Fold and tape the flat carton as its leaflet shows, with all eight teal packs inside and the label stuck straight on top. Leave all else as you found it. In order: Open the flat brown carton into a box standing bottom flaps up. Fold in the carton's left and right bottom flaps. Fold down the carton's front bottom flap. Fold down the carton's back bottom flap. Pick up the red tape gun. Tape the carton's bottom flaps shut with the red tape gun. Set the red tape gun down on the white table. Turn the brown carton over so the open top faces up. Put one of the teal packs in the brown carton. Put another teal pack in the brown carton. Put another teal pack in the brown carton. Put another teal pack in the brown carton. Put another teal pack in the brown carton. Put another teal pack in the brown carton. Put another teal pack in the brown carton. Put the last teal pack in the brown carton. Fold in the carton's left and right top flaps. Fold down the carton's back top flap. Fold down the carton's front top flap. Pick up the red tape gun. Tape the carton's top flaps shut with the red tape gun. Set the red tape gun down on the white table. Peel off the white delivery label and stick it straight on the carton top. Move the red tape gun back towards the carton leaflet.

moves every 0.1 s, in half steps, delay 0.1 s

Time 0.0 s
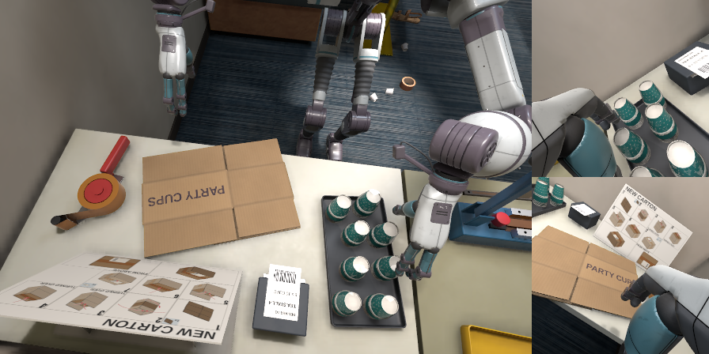C563 R452659396500600500488500401119t521486652i530630654m506630655e472527502 L588663290500600500511500599119t522514652i530370654m506370654e681661366

hold
L499490525
L499476562
L501466591
L503464598
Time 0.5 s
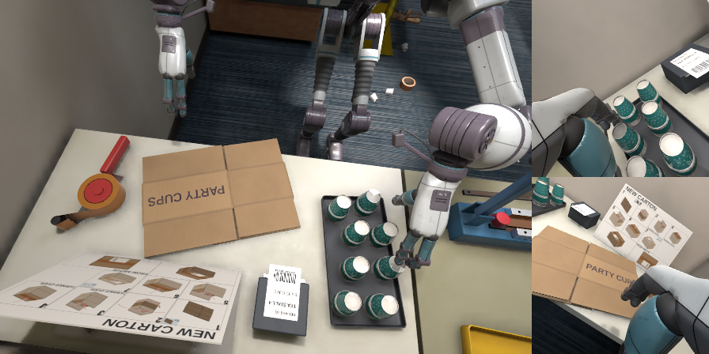C563 R451659396500600500488500401119t521486652i530630654m506630655e472527502 L588660298500600499511501599119t522514652i530370654m506370654e682662367

L503474574e510498502
L501488535
hold
hold
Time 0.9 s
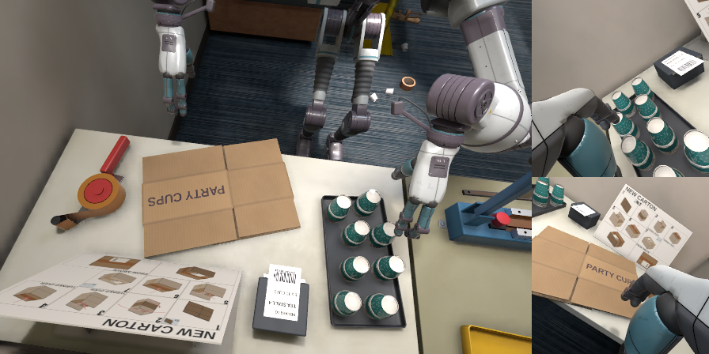C563 R452659396500600500488500401119t521486652i530630654m506630655e472527502 L588656310500600499511501599119t522514652i530370654m506370654e684662368

hold
hold
R501500498498500499500
R501500496496500499500
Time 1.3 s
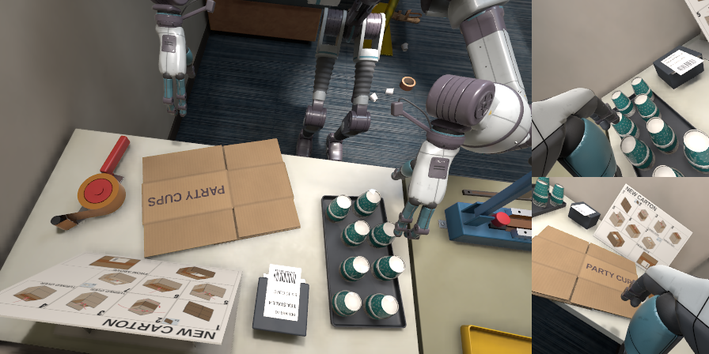C563 R452659396500600500488500401119t521486652i530630654m506630655e472527502 L588656310500600500511500599119t522514652i530370654m506370654e684662368

R501500492494500498500
R501500487493502497500
R501502486491502496500
R503502482491502496500
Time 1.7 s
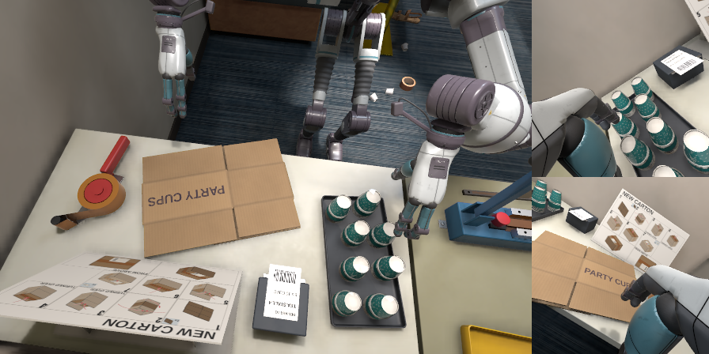C563 R452659394502600496487496401119t521486652i530630654m506630655e470529504 L588656310500600500511500599119t522514652i530370654m506370654e684662368

R504502480489502496500
R503500475485502494500
R502500473483502493500
R501500470481504495500
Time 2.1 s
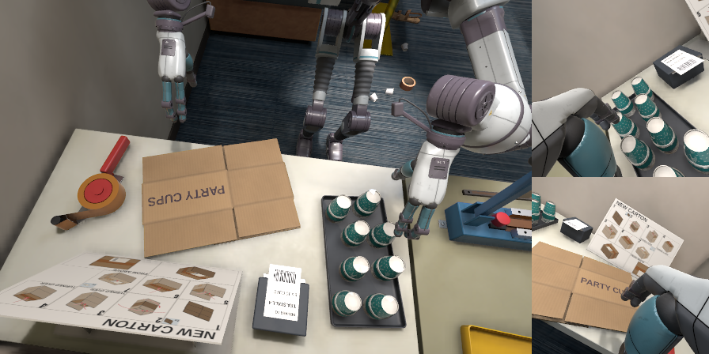C563 R453659389505599487486488402119t521486652i530630654m506630655e465534506 L588656310500600500511500599119t522514652i530370654m506370654e684662368

R502500467481506495500
R505500465481506495500e462550520
R504500463481506493500
R502500462480508492500
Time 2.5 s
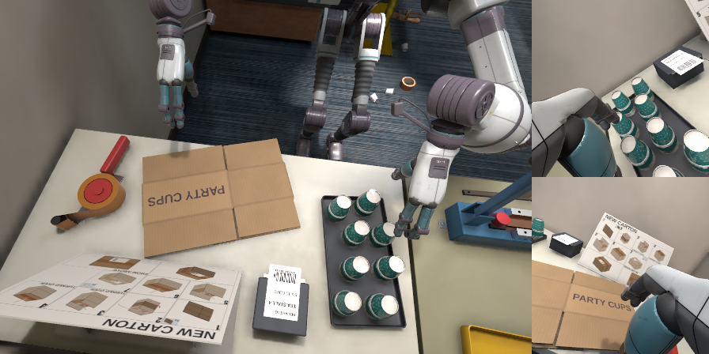C563 R454659381508596473481475405119t521486652i530630654m506630655e458543510 L588656310500600500511500599119t522514652i530370654m506370654e684662368

R503502460480508492500
R505502459480508492500e457576516
R506502457481510493500e456582513
R509504456483512493500e457584507
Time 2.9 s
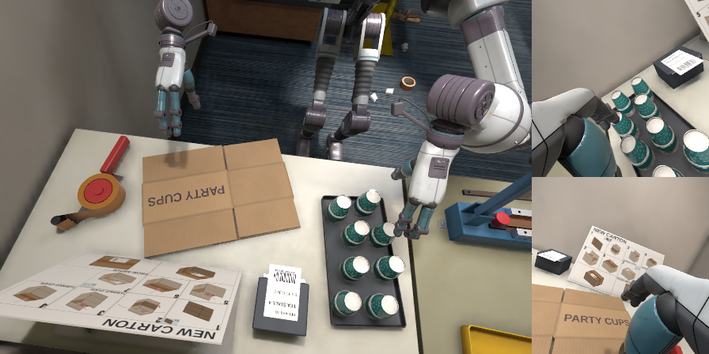C563 R454659372512591460474464411119t521486652i530630654m506630655e449557513 L588656310500600500511500599119t522514652i530370654m506370654e684662368

R510506457484512492500e459584501 L500498500
R513510456486510492500e460588497
R514510454488510491500e463592490
R519512452490512492500e464594482
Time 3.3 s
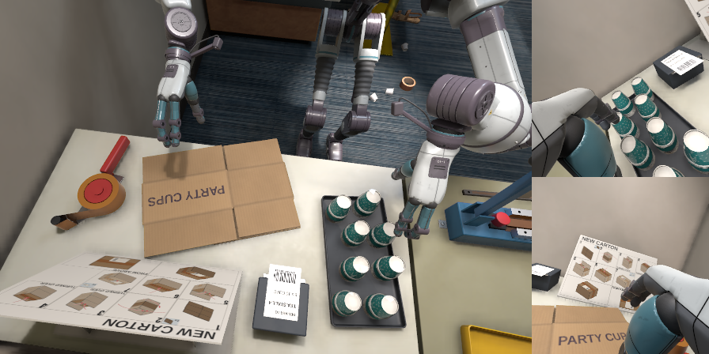C563 R457660363514585449465456417119t521486652i530630654m506630655e441574513 L588656310500600500511500599119t522514652i530370654m506370654e684662368

R523512451492512493500e467596474
R526514450494510493500e471594469
R526516450498508493500e475592465
R527518448502508494500e479590455
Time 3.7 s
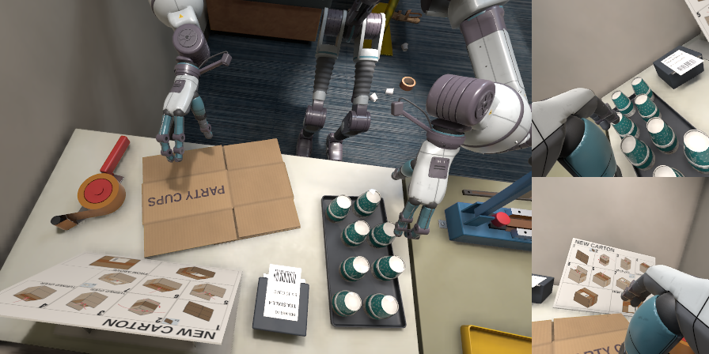C563 R461663352514582445456455422119t521486652i530630654m506630655e434593508 L588656310500600500511500599119t522514652i530370654m506370654e684662368

R526516446503508497500e483588446
R524516445504506500500e486586443
R520514443507504503500
R523516442511502504500
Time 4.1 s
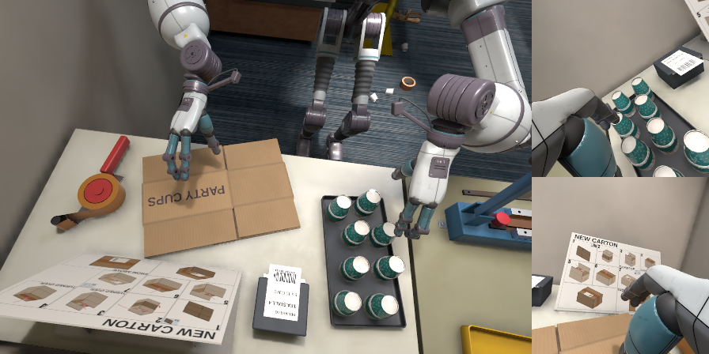C563 R466666341514583447451459423119t521486652i530630654m506630655e430611498 L588656310500600500511500599119t522514652i530370654m506370654e684662368

R523514442512500507500
R527512442514498508500
R530512445516496508500e508558419
R538508446517492507500e511546418
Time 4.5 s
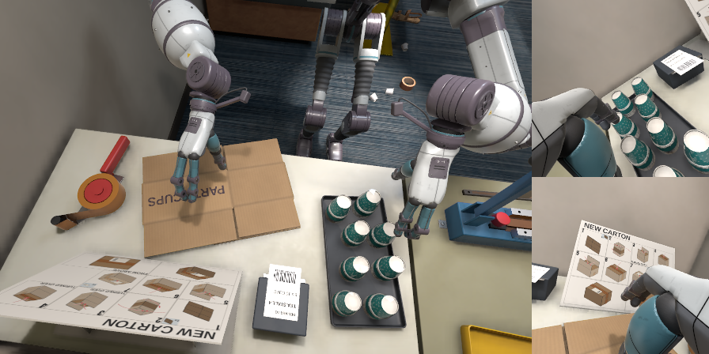C563 R471670329510589455454465419119t521486652i530630654m506630655e430627483 L588656310500600500511500599119t522514652i530370654m506370654e684662368

R544504448519490507500
R551502453520488508500
R555500457519484507500
R560496461519482507500
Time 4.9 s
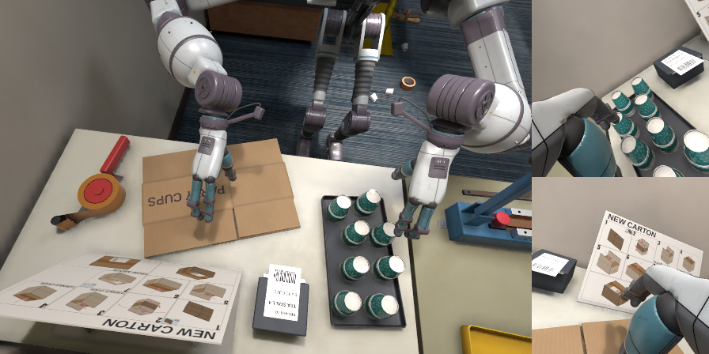C563 R481671320509595469462474411119t521486652i530630654m506630655e433636465 L588656310500600500511500599119t522514652i530370654m506370654e684662367

R563494466519480507500
R567490471519478507500
R568488475519476507500
R569484478517476505500
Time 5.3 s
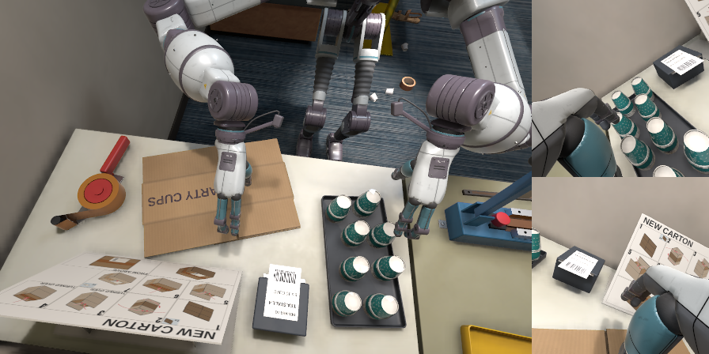C563 R494670313507598483477486404119t521486652i530630654m506630655e439641449 L588656310500600500511500599119t522514652i530370654m506370654e684662367

R567482483517476505500
R565480487515476506500
R562478490515476506500
R559478493513476505500
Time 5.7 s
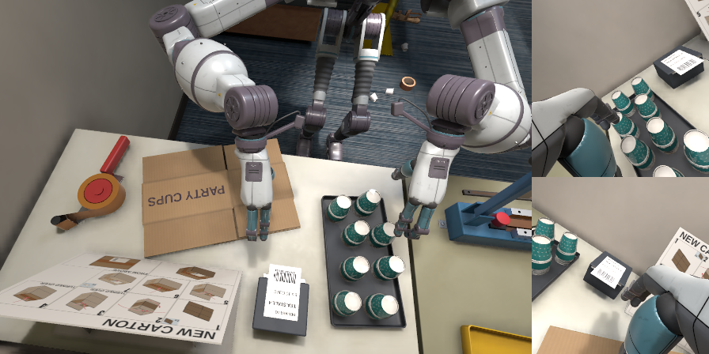C563 R508666310505600496495497400119t521486652i530630654m506630655e445641434 L588656310500600500511500599119t522514652i530370654m506370654e684662367

R553478495513476505500
R549480500511478504500
R543478500509480504500
R538482502509482504500
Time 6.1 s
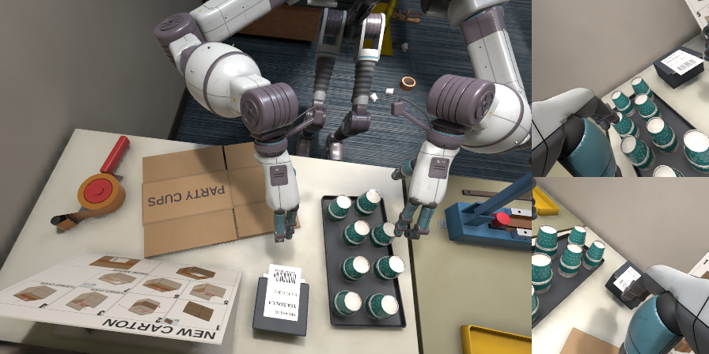C563 R519662310501600506511506401119t521486652i530630654m506630655e451640423 L588656310500600500511500599119t522514652i530370654m506370654e684662367

R533482502507484503500
R525486501506488502500
R520488499504490501500
R514492501504492501500
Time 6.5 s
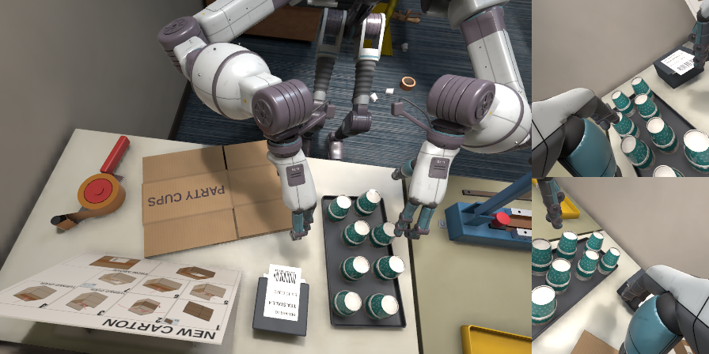C563 R525658311498599511522511403119t521486652i530630654m506630655e455638417 L588656310500600500511500599119t522514652i530370654m506370654e684662367

R508496501
hold
hold
R500500500
B501497498
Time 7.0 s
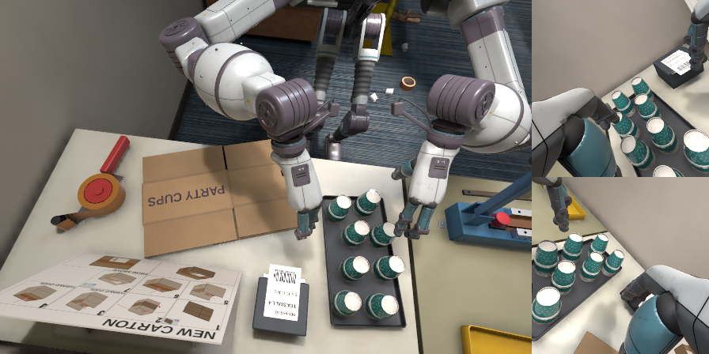C563 R526657311497599512524512404119t521486652i530630654m506630655e456638415 L588656310500600500511500599119t522514652i530370654m506370654e684662367

B503491493
B505484487
B507478481
B509473477
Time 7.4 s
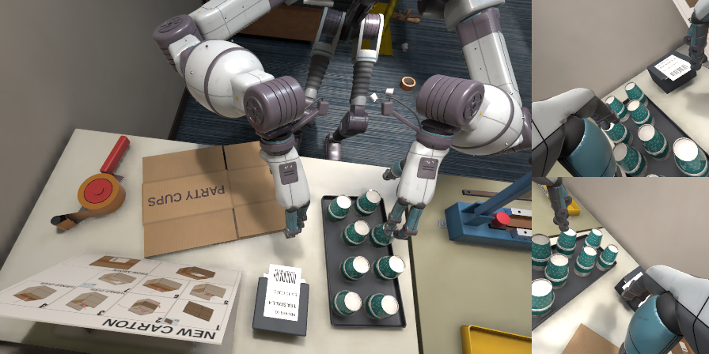C563 R518657312497599512522512403119t521486652i530630654m506630655e451638417 L579656309499600500513500599119t522514652i530370654m506370654e678662366

B510468474
B511465471
B511464470
B511464470
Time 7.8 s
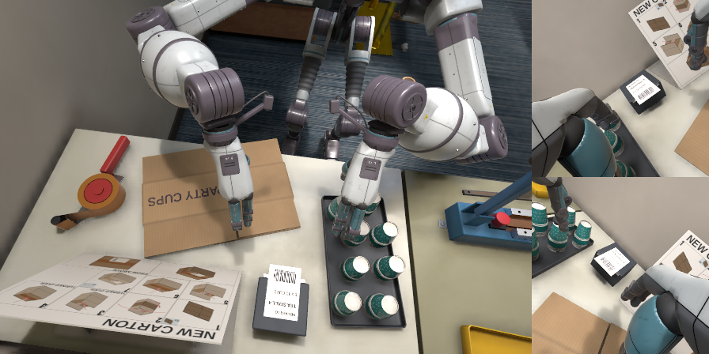C563 R489657317498599512514512402119t521486652i530630654m506630655e432638426 L550656309500600500521500598119t522514652i530370654m506370654e655662358

B510465471
B510468473
B509472476
B507477480
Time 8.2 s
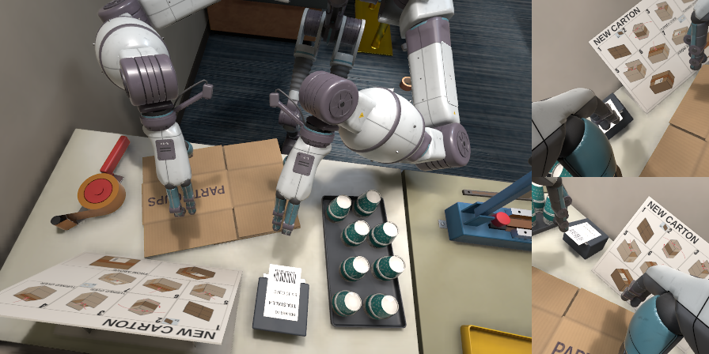C563 R459657325500599512506512401119t521486652i530630654m506630655e411638439 L519656312500600500529500596119t522514652i530370654m506370654e627662352

B505482485
B504489491
hold
hold
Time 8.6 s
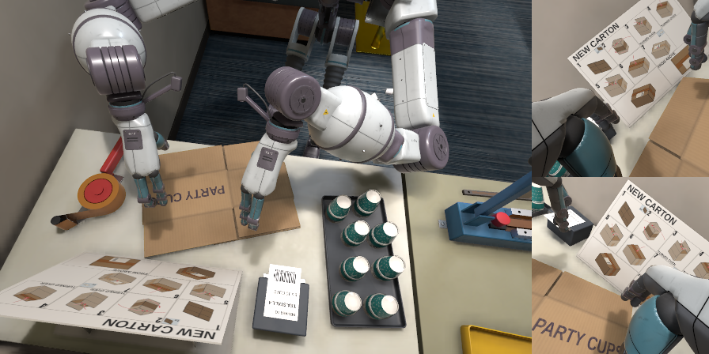C563 R445657329500599512502512401119t521486652i530630654m506630655e400638446 L505656315500600500533500594119t522514652i530370654m506370654e612662350

hold
hold
hold
hold
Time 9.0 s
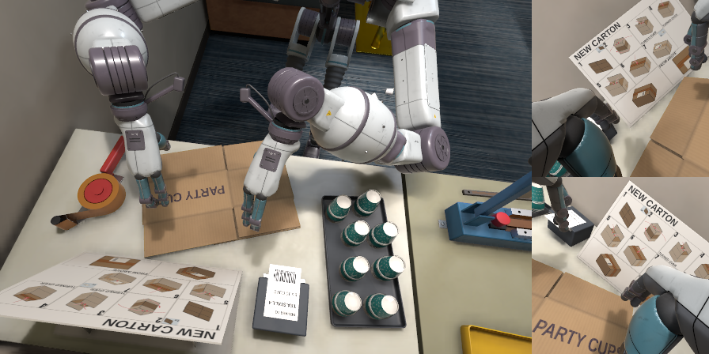C563 R446657329500599512502512401119t521486652i530630654m506630655e400638446 L506656314500600500533500595119t522514652i530370654m506370654e612662349

hold
hold
hold
hold
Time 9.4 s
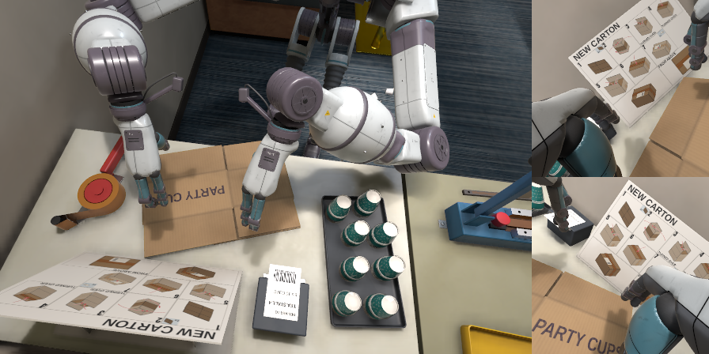C563 R446657329500599512502512401119t521486652i530630654m506630655e400638446 L506656314500600500533500595119t522514652i530370654m506370654e612662349

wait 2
R500502500 L500502500
Re501496503 Le503496503
Re500492504 Le504492506
Re502488505 Le506490507
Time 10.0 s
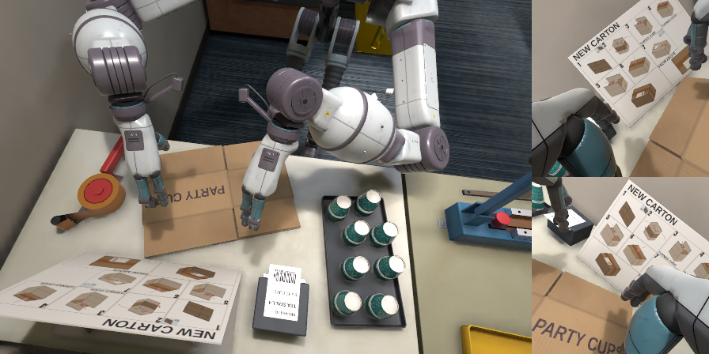C563 R446658329500599512502512401119t521486652i530630654m506630655e400638446 L506656314500600500533500595119t522514652i530370654m506370654e612662350

Re502488505 Le508490507
Re502484507 L500502500e508488507
R500502500e502482507 Le509486510
Re503480510 Le510484513
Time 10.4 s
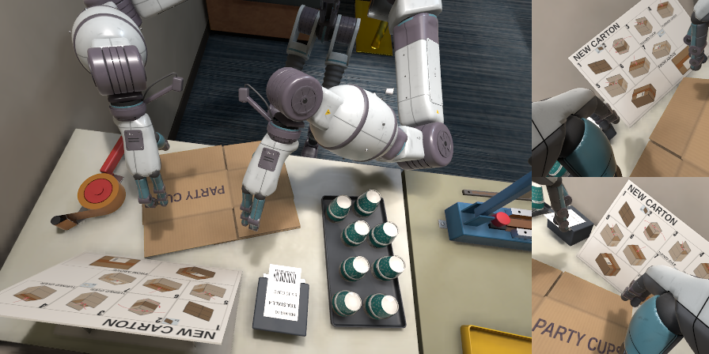C563 R446657329500599512502512401119t521486652i530630654m506630655e401635448 L506656314500600500533500595119t522514652i530370654m506370654e613660351

R500502500e503478510 Le510480513
Re503476510 Le512480513
R500504500e503476510 Le512480513
Re503474510 Le511478515
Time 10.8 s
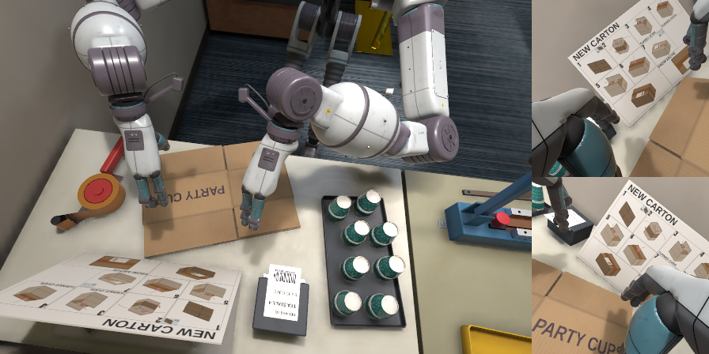C563 R446658329500599512502512401119t521486652i530630654m506630655e401630449 L506656314500600500533500595119t522514652i530370654m506370654e615656354

Re505474510 L500504500e513476516
Re505472510 Le513474516
Re505472510 Le513474516
R500502500e505472509 Le511474517
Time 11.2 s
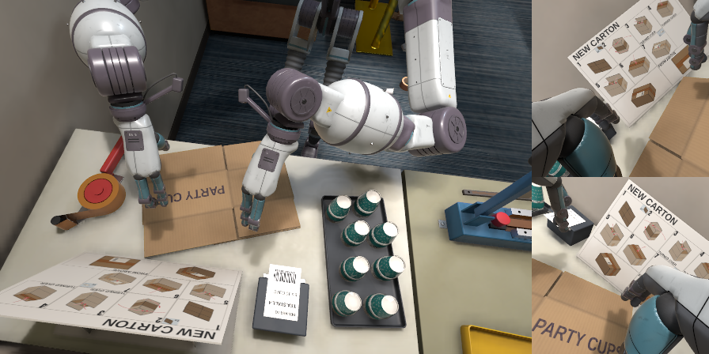C563 R446658329500599512502512401119t521486652i530630654m506630655e402625451 L506656314500600500533500595119t522514652i530370654m506370654e618651357

Re507470509 Le511472517
Re507470509 Le512470518
R502502501e507468509 Le512470520
Re509468510 L502502501e512468520
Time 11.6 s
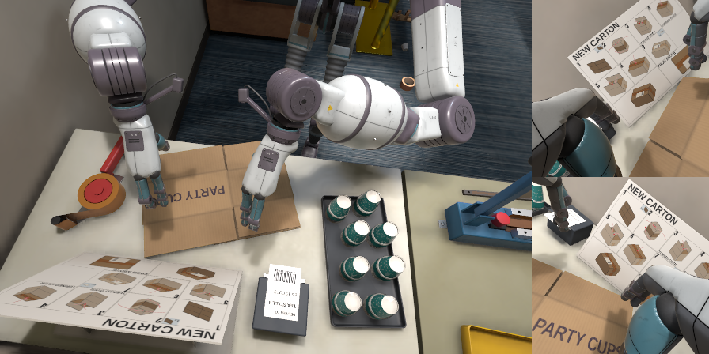C563 R446658329500599512502512401119t521486652i530630654m506630655e403618453 L506656314500600500533500594119t522514652i530370654m506370654e620645360

Re510466508 Le512466520
Re510466508 Le509464521
Re512464509 L500500500e509462521
Re513462510 Le508460523
